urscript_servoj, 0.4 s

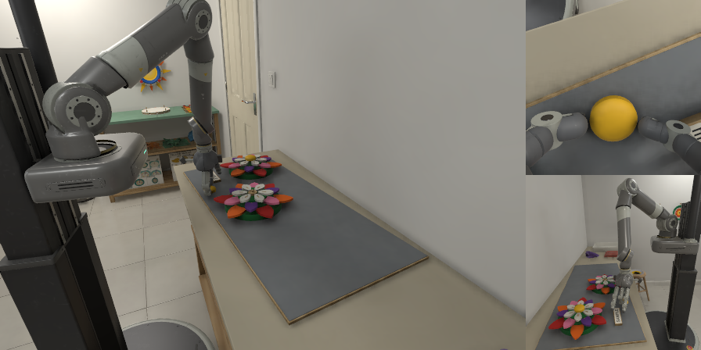R joints -32 53 25 116 -68 23 20, 327 396 23, 1 8 -100, 14 99 8, 51, tips 0 -38 160, 30 122 159, 0 36 162, -30 125 157. Torso joints 860. Base. Camera 362 -762 563, 15 91 -39, 98 -18 -3
servoj([-0.5604, 0.9282, 0.4449, 2.0260, -1.1900, 0.3999, 0.3503])
rq_move(170)
set_thumb([0.000, -0.038, 0.160])
set_index([0.030, 0.122, 0.159])
set_middle([0.000, 0.036, 0.162])
set_ring([-0.030, 0.125, 0.157])
set_torso([0.860])
set_base([0.000, 0.000, 0.0000])

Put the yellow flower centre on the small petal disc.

servoj([-0.5696, 0.9359, 0.4342, 2.0216, -1.1962, 0.3903, 0.3621])
rq_move(178)
set_thumb([0.000, -0.036, 0.159])
set_index([0.030, 0.125, 0.156])
set_middle([0.000, 0.032, 0.161])
set_ring([-0.030, 0.124, 0.158])
set_base([0.000, 0.000, 0.0003])
